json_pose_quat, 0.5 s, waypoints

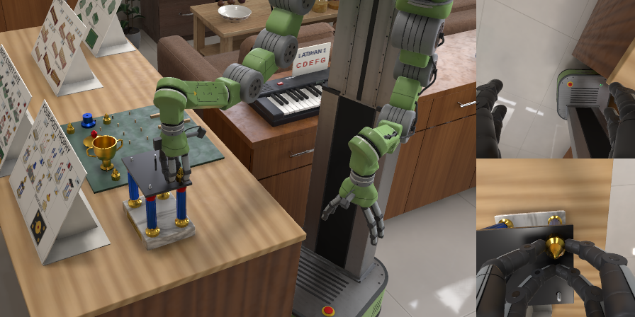R 603 -185 971, -1 1 -100, 42 91 0, 19, tips 19 -18 146, 18 17 146, -18 4 146, -18 -5 146. L 384 252 908, 0 0 -100, 0 -100 0, 126, tips 18 74 147, 18 -74 147, -18 -74 147, -18 74 147. Base. Camera 1533 731 1956, -65 -49 -58, -63 78 4
{"right": {"position": [0.603, -0.185, 0.971], "rotation": [0.007, -0.217, -0.976, -0.003], "gripper": 0.019, "thumb": [0.019, -0.018, 0.146], "index": [0.018, 0.017, 0.146], "middle": [-0.018, 0.004, 0.146], "ring": [-0.018, -0.005, 0.146]}, "left": {"position": [0.384, 0.252, 0.908], "rotation": [0.000, 1.000, 0.000, -0.001], "gripper": 0.126, "thumb": [0.018, 0.074, 0.147], "index": [0.018, -0.074, 0.147], "middle": [-0.018, -0.074, 0.147], "ring": [-0.018, 0.074, 0.147]}, "base": [0.000, 0.000, 0.000]}

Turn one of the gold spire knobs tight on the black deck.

{"right": {"position": [0.595, -0.194, 0.972], "rotation": [0.006, -0.514, -0.858, -0.001], "gripper": 0.005, "thumb": [0.019, 0.006, 0.134], "index": [0.018, -0.018, 0.125], "middle": [-0.018, -0.033, 0.120], "ring": [-0.018, 0.032, 0.120]}, "base": [-0.001, 0.000, -0.001]}
